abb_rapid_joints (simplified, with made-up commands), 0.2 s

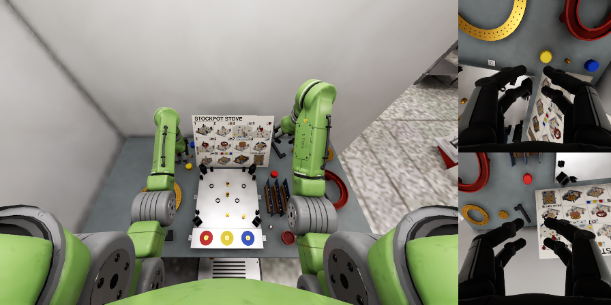R joints 4 -17 90 57 117 151 27, 531 -229 320, 27 -2 -96, 7 100 0, 30, tips 18 -23 146, 18 23 147, -18 23 147, -18 -23 147. L joints 4 -7 72 43 52 -137 -122, 532 225 169, 0 0 -100, 99 16 0, 24, tips 19 20 146, 18 -20 146, -18 -20 146, -18 20 146. Torso joints 804. Base. Head 0 55. Camera 107 0 819, 57 0 -82, 0 -100 0
T_ROB_R: MoveAbsJ [4.0,-17.1,90.0,57.2,117.4,150.9,27.5], v10, fine, tool0;
T_ROB_R: g_MoveTo 29.7;
T_ROB_R: Set_thumb [18.4,-23.1,146.4];
T_ROB_R: Set_index [18.4,22.6,146.8];
T_ROB_R: Set_middle [-18.4,22.6,146.8];
T_ROB_R: Set_ring [-18.4,-22.9,146.5];
T_ROB_L: MoveAbsJ [3.7,-6.9,71.8,42.7,52.1,-137.2,-122.3], v10, fine, tool0;
T_ROB_L: g_MoveTo 24.2;
T_ROB_L: Set_thumb [18.5,20.1,146.2];
T_ROB_L: Set_index [18.4,-20.1,146.3];
T_ROB_L: Set_middle [-18.4,-20.1,146.3];
T_ROB_L: Set_ring [-18.4,19.5,146.2];
Set_torso [803.8];
Set_base [0.0,0.0,0.0];
Set_head [0.0,55.0];

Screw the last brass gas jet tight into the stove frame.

T_ROB_R: MoveAbsJ [4.9,-20.2,92.0,58.9,117.2,151.7,26.3], v150, fine, tool0;
T_ROB_R: g_MoveTo 30.0;
T_ROB_R: Set_thumb [18.4,-23.1,147.0];
T_ROB_R: Set_index [18.4,22.9,146.9];
T_ROB_R: Set_middle [-18.4,22.9,146.9];
T_ROB_R: Set_ring [-18.4,-23.0,146.9];
T_ROB_L: MoveAbsJ [3.2,-9.9,74.4,44.2,52.8,-138.3,-121.1], v150, fine, tool0;
T_ROB_L: g_MoveTo 24.1;
T_ROB_L: Set_index [18.4,-19.8,146.2];
T_ROB_L: Set_middle [-18.4,-20.2,146.3];
T_ROB_L: Set_ring [-18.4,18.9,146.4];
Set_base [16.8,8.1,0.1];
